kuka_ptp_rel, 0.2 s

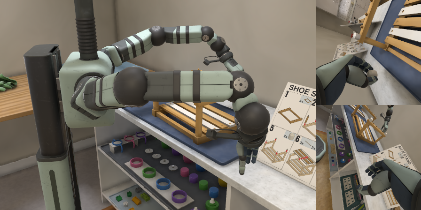R joints 141 59 29 65 65 -62 -144, 468 -453 175, -1 1 -100, 43 90 1, 42, tips 13 12 105, 18 66 105, 3 66 105, -11 67 102. L joints 110 31 66 54 45 -33 -119, 676 219 159, 26 11 -96, -42 91 -1, 17, tips 13 -25 104, 18 -53 105, 3 -54 105, -10 -48 102. Torso joints 676. Base. Camera 186 -1139 634, 9 92 -38, 99 -10 -2

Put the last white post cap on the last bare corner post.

R: PTP_REL {A1 0.05, A2 0.02, A3 0.00, A4 0.04, A5 0.03, A6 0.03, A7 0.00}
R: GRIP(41.9)
L: PTP_REL {A1 5.65, A2 4.21, A3 0.73, A4 5.17, A5 4.44, A6 1.00, A7 2.27}
L: GRIP(1.5)
L: SET_thumb({thumb_x 0.0, thumb_y -0.1, thumb_z -0.9})
L: SET_middle({middle_x -0.8, middle_y -0.3, middle_z 1.0})
